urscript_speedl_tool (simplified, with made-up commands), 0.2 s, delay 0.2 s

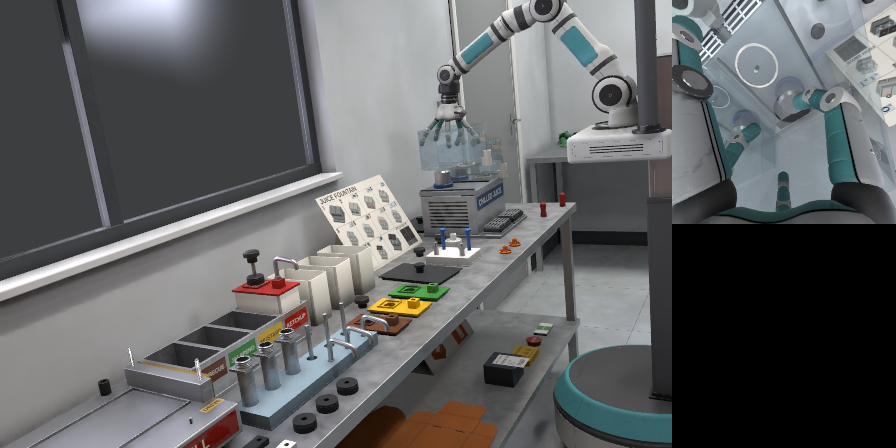R 391 269 2367, -9 99 6, -82 -11 56, 158, tips 0 -114 132, 33 -15 146, 60 83 140, -61 82 139, -35 -16 147. Base. Camera 616, -3 21 98, 99 14 0

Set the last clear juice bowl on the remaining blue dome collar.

speedl(in_tool([0.010, -0.016, 0.119, -0.03, -0.12, -0.05]), a=5)
rq_move(0)
set_thumb([0.000, 0.000, 0.000])
set_index([0.000, 0.000, 0.000])
set_middle([0.000, 0.000, 0.000])
set_ring([0.000, 0.000, 0.000])
set_little([0.000, 0.000, 0.000])
set_base([0.000, 0.000, 0.00])
